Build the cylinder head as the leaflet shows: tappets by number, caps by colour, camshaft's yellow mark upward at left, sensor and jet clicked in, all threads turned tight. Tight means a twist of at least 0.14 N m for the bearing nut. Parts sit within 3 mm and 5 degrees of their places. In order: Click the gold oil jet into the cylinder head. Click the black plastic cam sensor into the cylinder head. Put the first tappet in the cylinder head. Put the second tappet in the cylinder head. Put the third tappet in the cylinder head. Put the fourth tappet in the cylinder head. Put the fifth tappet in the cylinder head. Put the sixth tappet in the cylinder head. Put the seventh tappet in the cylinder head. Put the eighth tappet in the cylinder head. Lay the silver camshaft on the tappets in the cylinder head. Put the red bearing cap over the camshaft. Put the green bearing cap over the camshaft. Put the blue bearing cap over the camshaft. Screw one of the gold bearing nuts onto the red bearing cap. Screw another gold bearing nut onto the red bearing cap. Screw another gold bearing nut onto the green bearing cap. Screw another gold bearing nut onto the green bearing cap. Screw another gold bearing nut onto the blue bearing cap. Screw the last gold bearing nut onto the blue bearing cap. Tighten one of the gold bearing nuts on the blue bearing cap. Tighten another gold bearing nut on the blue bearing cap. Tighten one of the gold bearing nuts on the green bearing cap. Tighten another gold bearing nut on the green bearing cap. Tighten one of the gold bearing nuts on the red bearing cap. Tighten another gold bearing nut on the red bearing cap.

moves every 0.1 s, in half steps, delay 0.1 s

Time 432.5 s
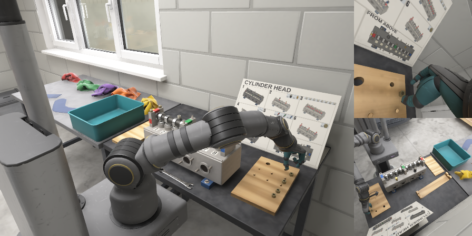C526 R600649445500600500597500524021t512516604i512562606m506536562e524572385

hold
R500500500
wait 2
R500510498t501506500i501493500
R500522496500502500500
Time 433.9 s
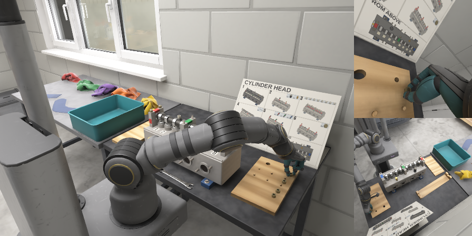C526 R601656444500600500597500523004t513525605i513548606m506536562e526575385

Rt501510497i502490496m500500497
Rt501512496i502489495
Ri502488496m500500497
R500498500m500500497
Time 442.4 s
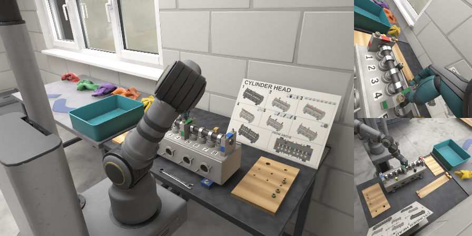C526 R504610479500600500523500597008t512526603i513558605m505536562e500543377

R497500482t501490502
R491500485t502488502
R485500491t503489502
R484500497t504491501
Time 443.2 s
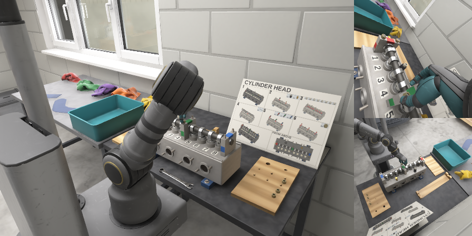C526 R501610477500600500523500597020t514514605i513558605m505536562e499543375

R499500512t498507499
R505500516t498507499e507502514
R511500513t498507499
R517500511t497507499
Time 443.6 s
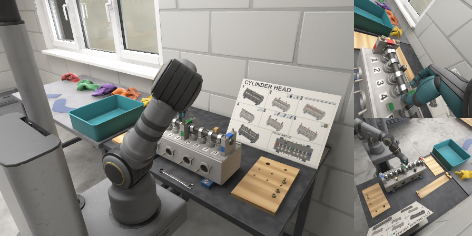C526 R500610479500600500523500597016t516518605i513558605m505536562e499543377

R520500505t496507499
R520500501t494504499
R520500493t492502499
R513500489500498500500t494498500
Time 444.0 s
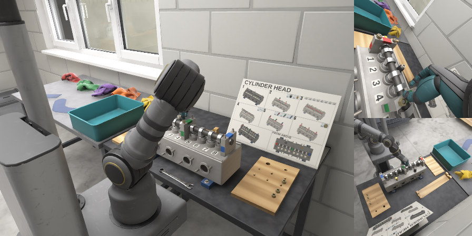C526 R503610480500600500523500597009t514526604i513558605m505536562e500543378

R507500487t497497500
Rt501496501
R502500494t503495501
R500500494t503494501
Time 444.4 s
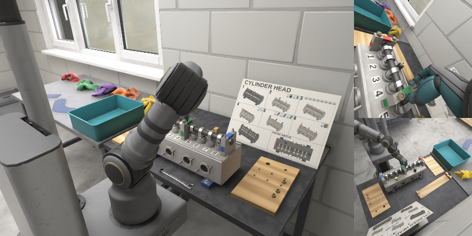C526 R504610478500600500522500598009t510525603i513558605m505536562e501544376

R499500492t504494501
R497500492t504493501
R495500492t505493501
R491500493t505493501
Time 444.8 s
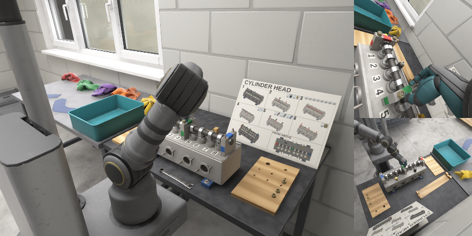C526 R504610477500600500522500598012t511523604i513558605m505536562e501544375

R488500495t505494501
R484500497t505495501
R484500503500500500500t505499501
R486500507
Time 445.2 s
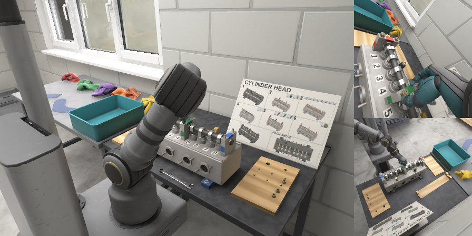C526 R502610476500600500522500598020t514515605i513558605m505536562e499544374

R491500509t502504500
R495500510t500504500
R499500512t499505500
R505500516t498506499
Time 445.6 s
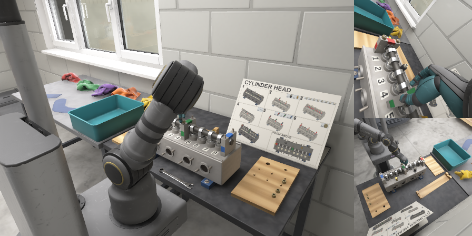C526 R500610478500600500522500598017t516517605i513558605m505536562e499543376

R511500513t497505499
R515500511
R516500505500498500500t495504499
R518500501t494503499
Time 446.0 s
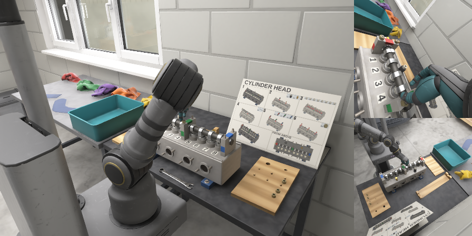C526 R501610480500600500522500598013t519522605i513558605m505536562e499543378

R516500497t492502499
R512500495t491499500
R508500493t494497500
R504500494t496496501
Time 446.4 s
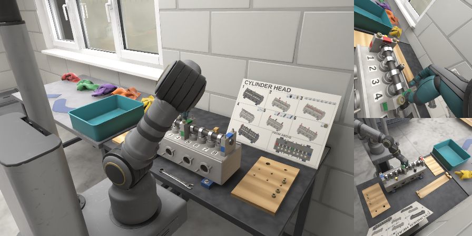C526 R503610480500600500521500598010t511525604i513558605m505536562e500543378

R504500494t501497501
R504500494t503497501
R501500490t504496501
R499500488t504495501
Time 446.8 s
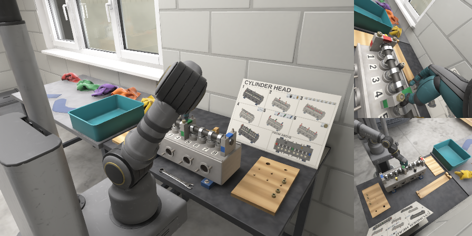C526 R504610479500600500521500598010t510524604i513558605m505536562e500544377

R495500486
R491500489t505494501
R487502491t505493501e501502492
R484500497
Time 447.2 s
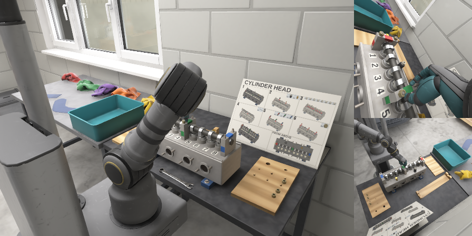C526 R504610477500600500521500598012t510523604i513558605m505536562e500544375

R484500501t507495501
R484500507t506499500
R489500511t505502500
R493500513t502504499
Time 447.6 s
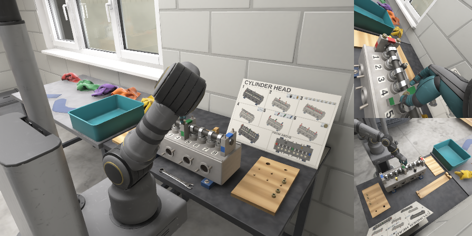C526 R500610477500600500521500598019t516516605i513558605m505536562e499543375

R499500512t498504499
R505500514t496505499
R511500513t495504500
R515500511500498500500t495504500
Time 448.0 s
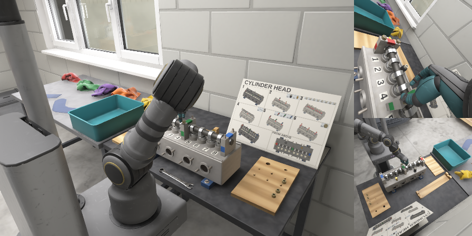C526 R500610479500600500521500598015t517520604i513558605m505536562e499543378

R518500505t494503500
R520500499t492503499
R520500493t491500500
R515500489t492498500
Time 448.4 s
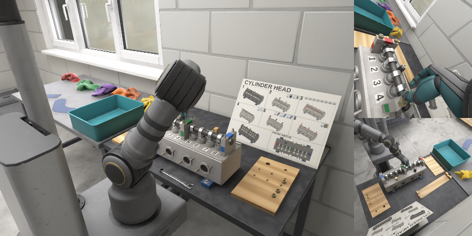C526 R503610480500600500520500598009t512526604i513558605m505536562e501543378

R507500489t496496500
Rt500496500
Rt503497500
Rt504497501
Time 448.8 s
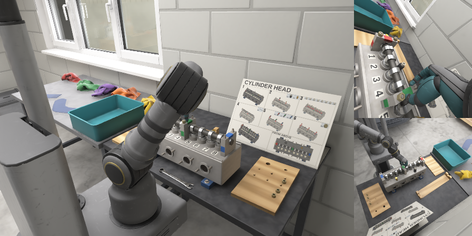C526 R504610479500600500520500598012t509523604i513558605m505536562e501544376

Rt505497501
Rt505497501
R500500494t506497501
R497500488t506496501
R495500486
R491500489t506494501
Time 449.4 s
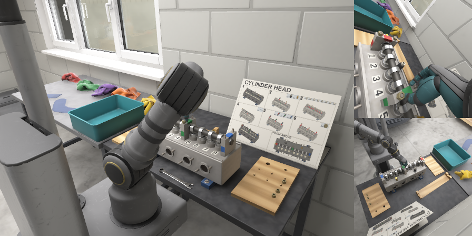C526 R504610478500600500520500598011t511524604i513558605m505536562e501544376

R487500493
R484500495t506495501
R482500501
R484500507
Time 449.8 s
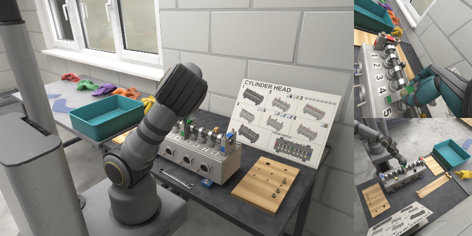C526 R503610476500600500520500598018t512517605i513558605m505536562e500544374

R489500511t503503500
R495500512t500504500
R499500512t497504499
R503500514t496504499
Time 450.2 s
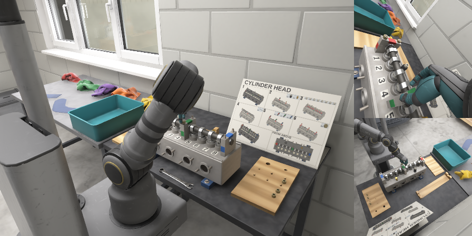C526 R500610478500600500520500598017t517517605i513558605m505536562e499543376

R509500513500498500500t495504499
R515500511t495503499
R518500505t494502499
R520500501t493502500e514510497
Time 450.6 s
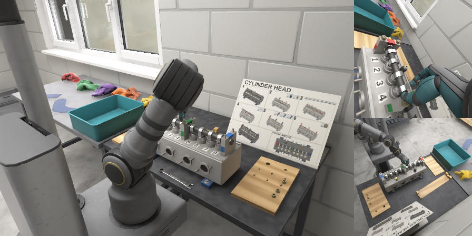C526 R501610480500600500519500598013t517522604i513558605m505536562e500543378

R518500495t492500500
R512500493t493497500
R506500494t496496501
R504500496t498495501
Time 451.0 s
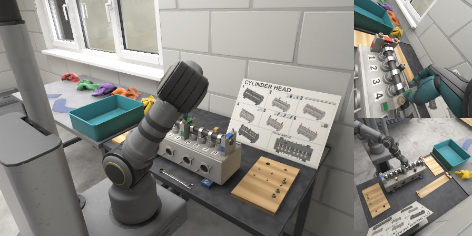C526 R503610480500600500519500598011t509524604i513558605m505536562e501544377

R504500496t500496501
R504500494
R501500490t503496501
R499500488
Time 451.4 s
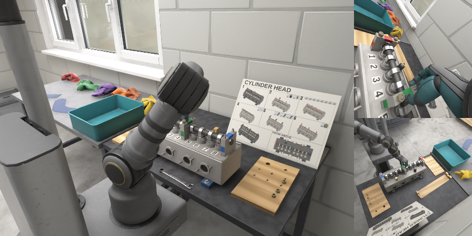C526 R504610479500600500519500598013t508522604i513558605m505536562e501544377

R497500486t504497501
R493500490t505498500
R489500493
R486500499t505500500
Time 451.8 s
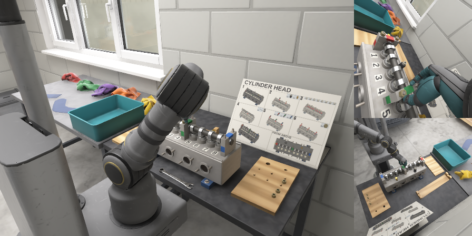C526 R503610476500600500519500598016t510519605i513558605m505536562e501544374

R484500503
R486500505t506503500
R489500509
R493498513t504506499
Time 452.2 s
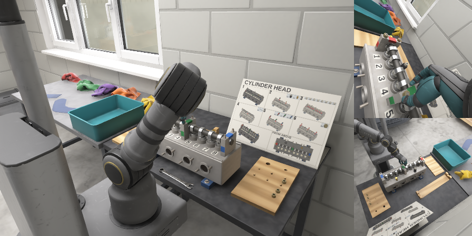C526 R501611476500600500519500598019t513516605i513558605m505536562e500543375

R499498516t502507499
R505500516t500506499
R509500513t498505499
R513500511500498500500
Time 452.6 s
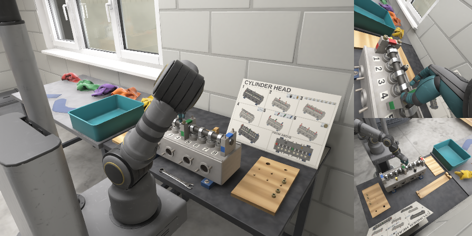C526 R500610479500600500519500598013t518521604i513558605m505536562e499543378

R516500505t496502500
R516500501t495500500
R516500493t495498500
R511500489t496496500
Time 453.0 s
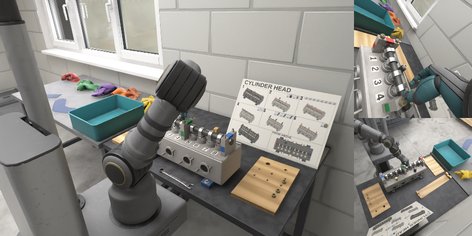C526 R503610480500600500518500598009t514526604i513558605m505536562e501544378

R507500485t497495501
R503502484t498493501
R499502484t498491502
R493500486t500490502
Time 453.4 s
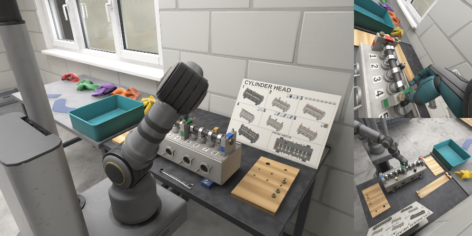C526 R504611478500600500518500598008t511527603i513558605m505536562e501544376

R487500491t502491502
R486500495
R486500501t504498500
R486500505
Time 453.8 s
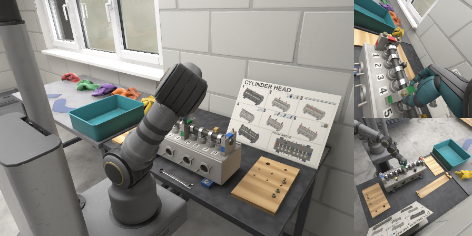C526 R502611476500600500518500598018t510516605i513558605m505536562e500544374

R489500509t504503500e503500508
R493498513t503504500e505502510
R499498514t502505500e507502512
R505500516500498500500t500506499e503498514
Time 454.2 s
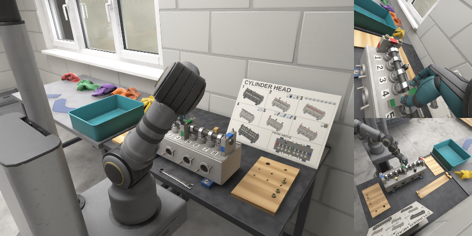C526 R500611478500600500518500598019t515515605i513558605m505536562e500544376

R511500513t499506499
R515500511t498506499
R517500507t496506499
R518500501t494504499
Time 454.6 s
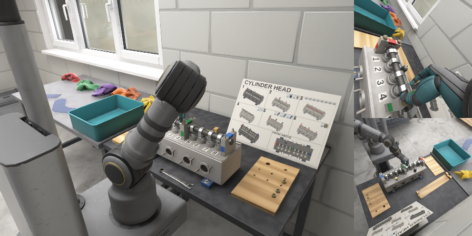C526 R501611480500600499517500598014t518521605i513558605m505536562e501543378

R520500493t492502499
R515500489t492500500
R509500487t494497501
R503500490t496495501
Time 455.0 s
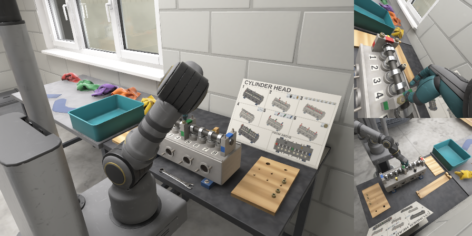C526 R503610479500600500518500598008t513527603i513558605m505536562e501544377

R501500492t498494501
R502500494t500495501
R500500494t502495501
R500500494
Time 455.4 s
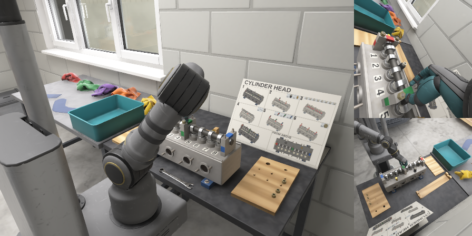C526 R504611478500600500517500598012t508523604i513558605m505536562e502545376

R496500494t504497501
R493500492
R490500495t504499500
R488500497t505501500
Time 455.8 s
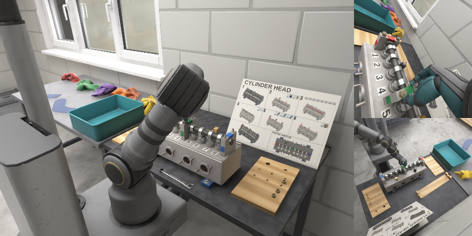C526 R503611476500600500517500598017t510518605i513558605m505536562e501544374

R486498503
R486498505
R489500509t505504499
R493500513t504506499
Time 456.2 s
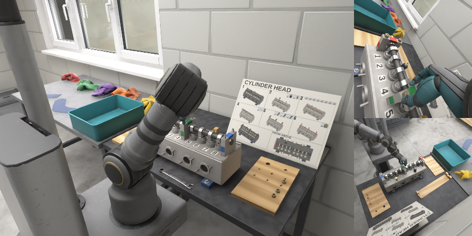C526 R501611476500600499517500598019t512516605i513558605m505536562e500544375

R497500516t503507499
R503498518t502507499
R509500515502498500500t499507499
R515500511t498504499
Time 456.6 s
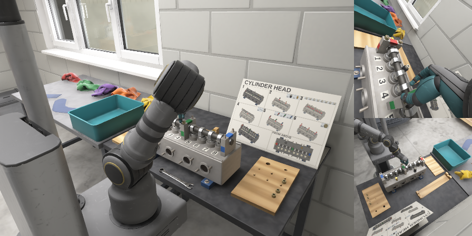C526 R500611479500600499517501598014t517521604i513558605m505536562e500543377

R516500505t497502499
R518500501500500500500t495501500
R518498495t494500500
R515498489t493498500
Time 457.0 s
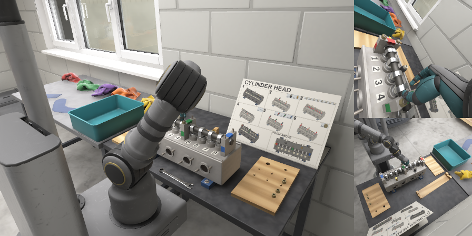C526 R502611480500600500517500599009t516526603i513558605m505536562e501544378

Rt495496501
Rt496494501
Rt498494501
Rt500494501
